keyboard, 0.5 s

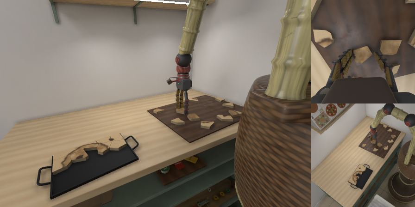R 144 348 804, 0 100 0, 23 0 -97, 77. Base. Camera 385, -2 36 93, 100 5 0

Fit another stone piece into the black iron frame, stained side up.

> f1 x18
